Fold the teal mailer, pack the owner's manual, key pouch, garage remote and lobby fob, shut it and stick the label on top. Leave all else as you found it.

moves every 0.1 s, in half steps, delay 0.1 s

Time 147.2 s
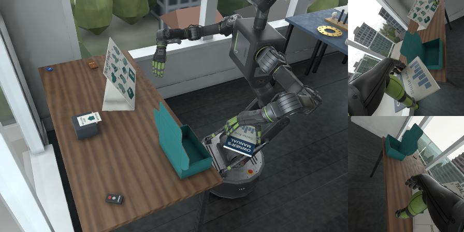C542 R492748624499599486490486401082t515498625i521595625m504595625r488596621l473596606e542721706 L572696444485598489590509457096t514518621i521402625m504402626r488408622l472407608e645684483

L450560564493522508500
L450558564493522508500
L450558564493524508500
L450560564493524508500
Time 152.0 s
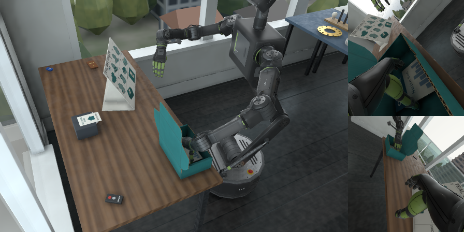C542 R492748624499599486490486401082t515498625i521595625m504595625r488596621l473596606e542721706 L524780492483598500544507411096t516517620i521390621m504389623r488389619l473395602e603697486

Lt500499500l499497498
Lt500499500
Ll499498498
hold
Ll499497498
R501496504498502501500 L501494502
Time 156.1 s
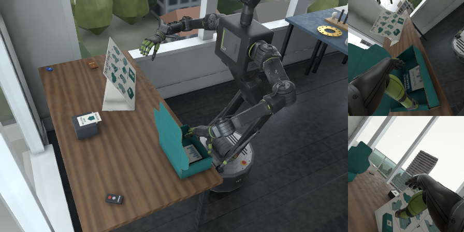C542 R471720619470574440467433433082t515498625i521595625m504595625r488596621l473596606e529717731 L542756487483598495565508425096t515517620i521390621m504389623r488389619l472392600e625686496

B530459579
B531458581
B530458579
B529460577
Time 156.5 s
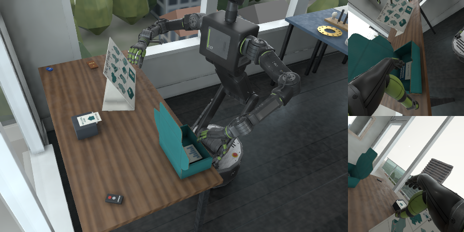C542 R457721596485574435484433427082t515498625i521595625m504595625r488596621l473596606e488717719 L557756484485598491581507442096t515517620i521390621m504389623r488389619l472392600e636686513

B528462573
B526464568
B523468561
B520472553
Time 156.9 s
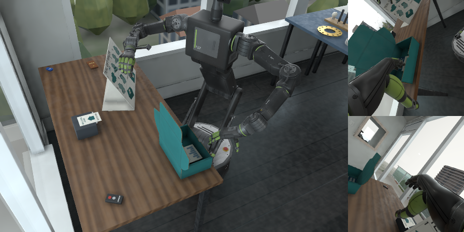C542 R449721573500574433499433426082t515498625i521595625m504595625r488596621l473596606e452717699 L570757485487598488592507461096t515517620i521390621m504389623r488389619l472392600e642686530

B516477544
B512482533
B508488523
B504494512
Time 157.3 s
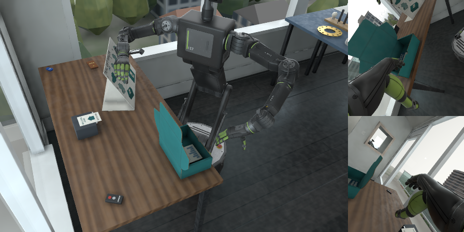C542 R447721559508574434508433426082t515498625i521595625m504595625r488596621l473596606e433717683 L578756487489598487596507472096t515517620i521390621m504389623r488389619l472392600e644685541

hold
hold
hold
hold
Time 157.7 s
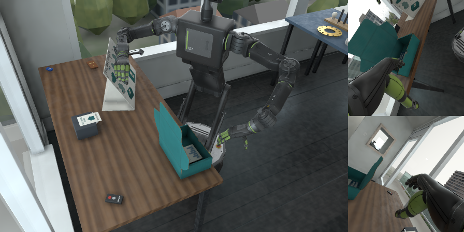C542 R448720558508574434509433426082t515498625i521595625m504595625r488596621l473596606e431717680 L579756487488598487596508473096t515517620i521390621m504389623r488389619l472392600e644685543

hold
R500454503503504498500i500499500r500498500l500499501
R502408503506510498500t500505500i500497500m500498500
R504388505507512500500t500502500i500498500
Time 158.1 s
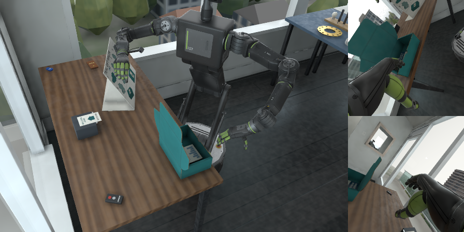C542 R447717558508575434508434425082t515498625i521595625m504595625r488596621l473596607e430717679 L579757487489598487596507473096t515517620i521390621m504389623r488389619l472392600e644686543

R501394509508512497500t500505500i500497500
R494410522508512497500t500499500i500501500
R481432539508514497500i500501500
R468460555508512497500i500501500
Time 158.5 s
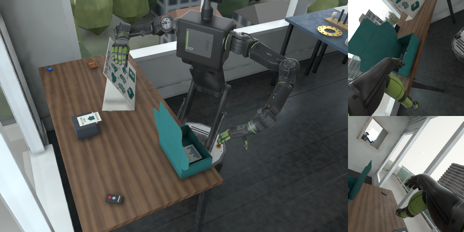C542 R446694561502579439499439421076t515502625i521593625m504594625r488594621l473595607e426711672 L579757487489598487596508473096t515517620i521390621m504389623r488389619l472392600e644685543

R462482567506510498500e510468567
R461492573506510498500e520520547
R457498576506510498500e527560527
R452502580506510498500e530568518
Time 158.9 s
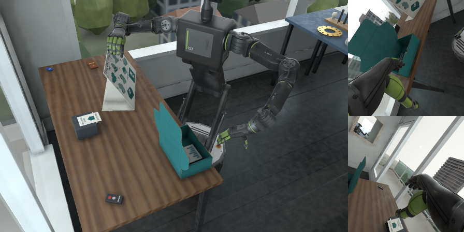C542 R438690575499582443491443418078t515501625i521593625m504594625r488594621l473595607e427706682 L579756487489598487596508473096t515517620i521390621m504389623r488389619l472392600e644685543

R448502588508512497500e531562515
R445502594510514497500
R446500596509514499500
R446500596509512499500
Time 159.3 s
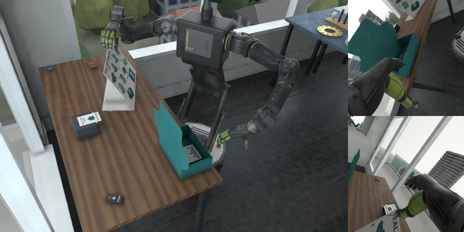C542 R427691593495585447482447417078t515501625i521593625m504594625r488594621l473595607e434720686 L579756487489598487596508473096t515517620i521390621m504389623r488389619l472392600e644686543

R445502594510512497500
R444502596510514497500
R445502594510514497500
R445500594508512497500
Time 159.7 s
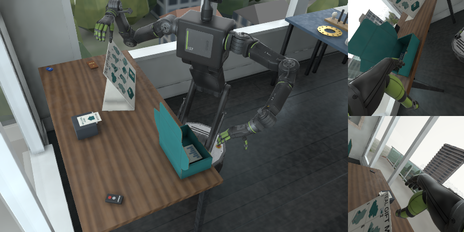C542 R415691613491588453473453416078t515501625i521593625m504594625r488594621l473595607e438725688 L579756487489598487596508473096t515517620i521390621m504389623r488389619l472392600e644686543

R445500594508512497500
R445502594510514497500
R445502594510514497500
R445502594509514499500e504482526
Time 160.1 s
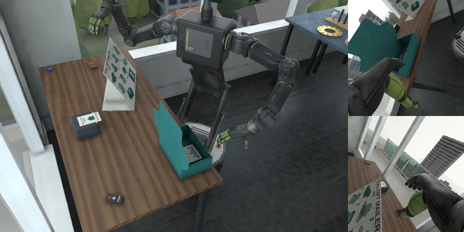C542 R403691633489591459464458416078t515501625i521593625m504594625r488594621l473595607e439725690 L579756487489598487596508473096t515517620i521390621m504389623r488389619l472392600e644686543

R444502596509514499500e508472541
R444502596510514497500e511466549
R445500594510514497500e507464540
R447500593509514499500e505464534
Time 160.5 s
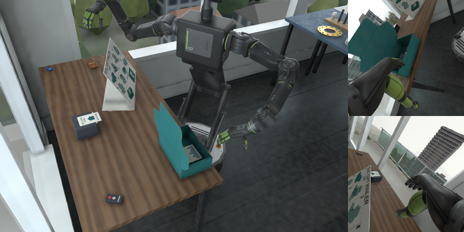C542 R391691653488593466456464418078t515501625i521593625m504594625r488594621l473595607e440720698 L579756487489598487596508473096t515517620i521390621m504389623r488389619l472392600e644686543

R447500593509514499500e503466528
R447502593509514499500e496464518
R445502594509514499500
R447502593510514497500
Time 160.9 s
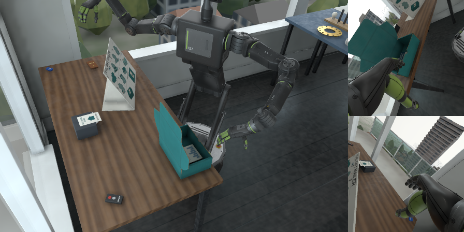C542 R379691673486595472447469421078t515501625i521593625m504594625r488594621l473595607e441712703 L579756487489598487596508473096t515517620i521390621m504389623r488389619l472392600e644686543

R447502593510514497500
R447506591512514499500
R453518579512514499500
R463534564510514497500
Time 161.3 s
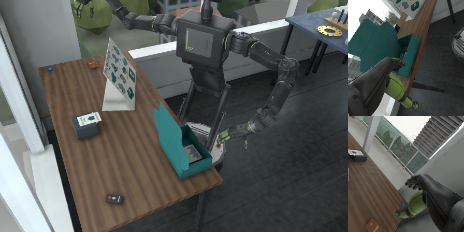C542 R368691692486597480440475424078t515501625i521593625m504594625r488594621l473595607e437703703 L579756487489598487596507473096t515517620i521390621m504389623r488389619l472392600e644685543

R478562538509514499500
R491588519509514499500
R499604506509514499500e540576518
R500606497509514499500e543574515
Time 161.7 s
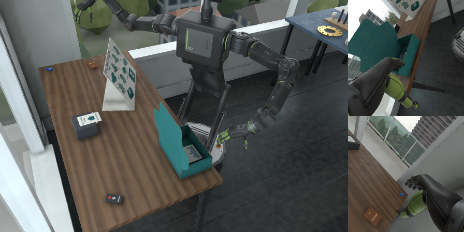C542 R363706700486598487432481429078t515501625i521593625m504594625r488594621l473595607e439706704 L579756487489598487596507473096t515517620i521390621m504389623r488389619l472392600e644685543

R502608496509514499500
R502604496509512499500
R502606496508512497500
R502606496508514497500
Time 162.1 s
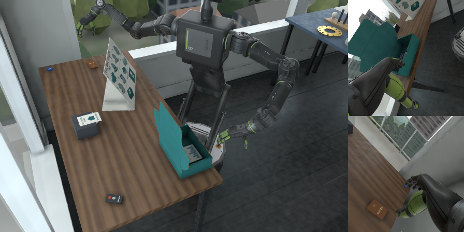C542 R363729700487599495425487435078t515501625i521593625m504594625r488594621l473595607e447720706 L579756487489598487596507473096t515517620i521390621m504389623r488389619l472392600e644685543

R502608496508514497500
R500606497507512500500
R502606499507512500500
R503596498506512498500
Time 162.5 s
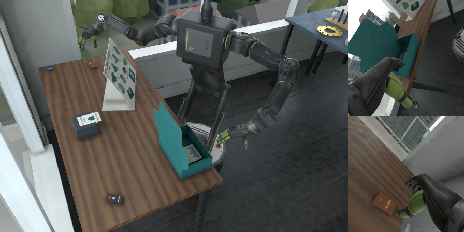C542 R363753700488599502419492442078t515501625i521593625m504594625r488594621l473595607e455732704 L579756487489598487596507473096t515517620i521390621m504389623r488389619l472392600e644685543

R503556498504508499500
R500516500
hold
hold
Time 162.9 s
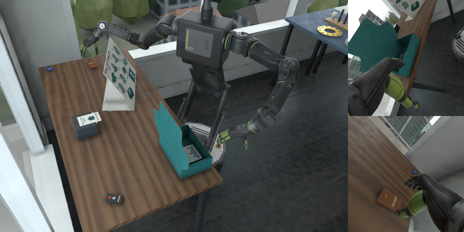C542 R363763700489599505416494446078t515501625i521593625m504594625r488594621l473595607e458737702 L579756487489598487596507473096t515517620i521390621m504389623r488389619l472392600e644685543

hold
R502502499
R505536496
R509572496
R511580495
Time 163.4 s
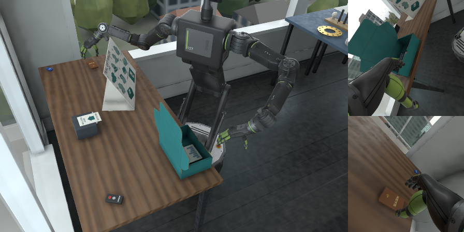C542 R364769699489599505416493446078t515501625i521593625m504594625r488594621l473595607e459738701 L579756487489598487596507473096t515517620i521390621m504389623r488389619l472392600e644685543

R506568495
R505554496
R502540499500500500500
R503526500
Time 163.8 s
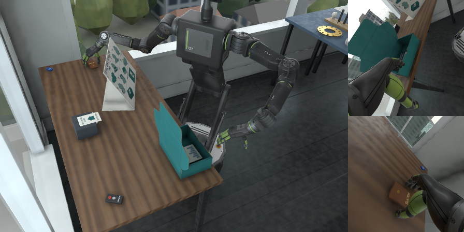C542 R364781698488599505416493446080t514499624i521593625m504594625r488594621l473595607e461742698 L579756487489598487596508473096t515517620i521390621m504389623r488389619l472392600e644685543

Rt501513500i500488500m500488500r500488500l500482502
R504524505
Rt502513500i500488500m500488500r500488500l500485501
Rt502515501i500488500m500488500r500488500l500488500
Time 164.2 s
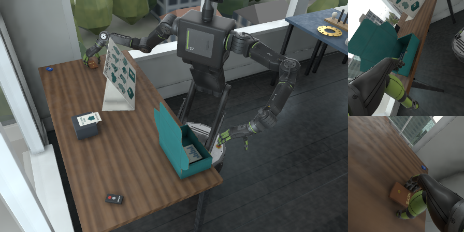C542 R365781698490599507416495446067t514501624i521583625m504583625r488584621l473579609e461742698 L580757487488598487596508473096t515517620i521390621m504389623r488389619l472392600e644685543

R501522502497500502500t501515501i500488500m500488500r500488500l500494500
Ri500488500m500488500r500488500l500495500
Ri500495500m500495500r500495500l500497500
Rt501503501i500499500m500499500r500494500l500496500
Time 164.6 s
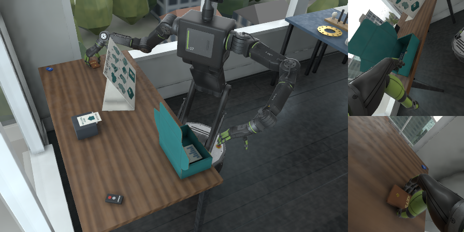C542 R365781699490599507416496446053t514502624i521570626m504570626r488570622l473571609e461742698 L580757487488598487596508473096t515517620i521390621m504389623r488389619l472392600e644685543

Rt502509500i500498499m500499499
Rt502516500i500495498m500497498
R501522502t502521500i500493498m500496499
Rm500497499r500497499
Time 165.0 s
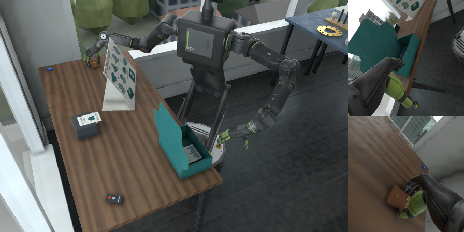C542 R365781699490599507416496446052t514502624i521568625m504569625r488567622l473567609e461742698 L580757487488598487596508473096t515517620i521390621m504389623r488389619l472392600e644685543

R500514500t502521500i500494499l500499500
R498500501t502522499i500494499m500497499
R498482501
R500458500t501520499i499492498m500496499l500499500
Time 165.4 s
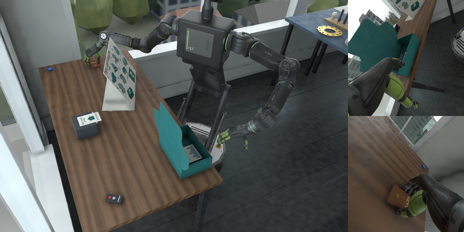C542 R365781699491599507416496446048t515505624i521568625m504568625r487566621l473566609e461742698 L579756487489598487596507473096t515517620i521390621m504389623r488389619l472392600e644685543

R501438502t500517499m500494498
R501428502i499489497
R503442500
R503472500
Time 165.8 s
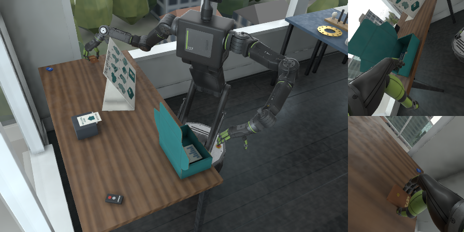C542 R365769699489599505416494446048t515506624i521568625m504569625r487565621l473566609e461740701 L579756487489598487596507473096t515517620i521390621m504389623r488389619l472392600e644685543

R500492500
hold
R500498500
Rt499517499i500490498 B500503498
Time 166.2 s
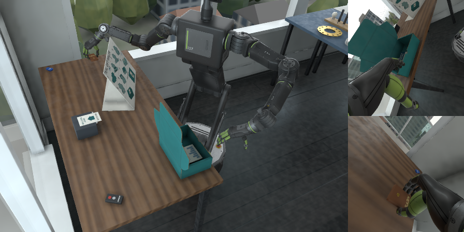C542 R365767699489599505416494446048t515506624i521568625m504569625r487565621l473566609e460739701 L579756487489598487596507473096t515517620i521390621m504389623r488389619l472392600e644685543

B502510492
B504521483
B506532474
B508542466
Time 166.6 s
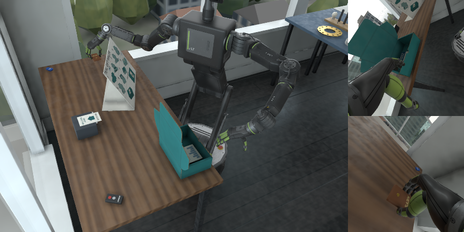C542 R371768702490599505414494449048t514506624i521568625m504569625r487565621l473566609e465739701 L578756483489598487595507470096t515517620i521390621m504389623r488389619l472392600e645686538

B510551459
B512557454
Rt498517499 B513561450
B513562449
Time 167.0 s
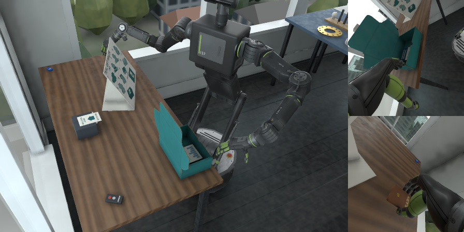C542 R399767709490599507409494460048t514506624i521568625m504569625r487565621l473566609e489739697 L576756466486598489591508458096t515517620i521390621m504389623r488389619l472392600e648686514

B513563449
B513562450
B512557453
B511552458
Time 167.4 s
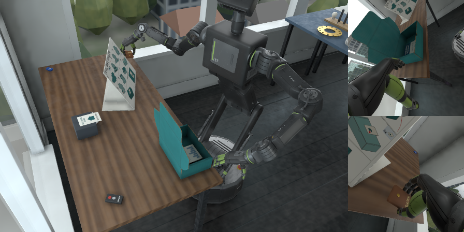C542 R431767714491599508404494474048t513506624i521568625m504569625r487566621l473566609e519739688 L570756447485598491583508445096t515517620i521390621m504389623r488389619l472392600e649685484

B509544465
B507535472
B505524480
B502513489
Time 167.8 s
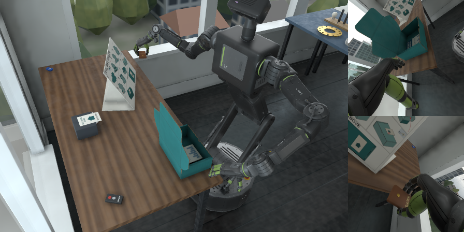C542 R453767713492599510402494484048t513506624i521568625m504569625r487566621l473566609e539739679 L564757434484598493577508437096t515517620i521390621m504389623r488389619l472392600e646685461

Rt501517499r500499500
hold
hold
hold
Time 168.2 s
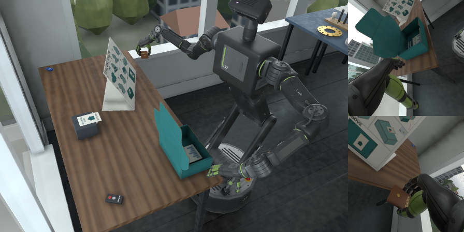C542 R454768714492599509401494485048t513506624i521568625m504569625r487565621l473566609e542739677 L563756434484598492577507436096t515517620i521390621m504389623r488389619l472392600e645685457

hold
hold
hold
hold
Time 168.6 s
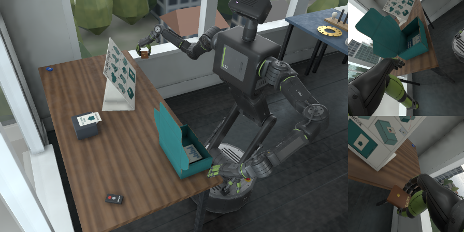C542 R455767714492599509401494485048t513506624i521568625m504569625r487565621l473566609e543739677 L563756433484598493577507436096t515517620i521390621m504389623r488389619l472392600e645685458

hold
R515494457500490500500
R530490412500478500500
R537490391500472500500
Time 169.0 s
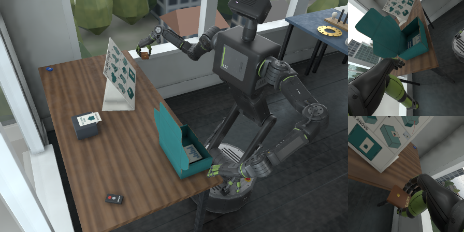C542 R455767711492599509402494482048t513506624i521568625m504569625r487565621l473566609e544740676 L563756433484598492577507436096t515517620i521390621m504389623r488389619l472392600e645685458

R537490391500472500500
R537490391500474500500
R534490394498474501500
R534492394497472500500
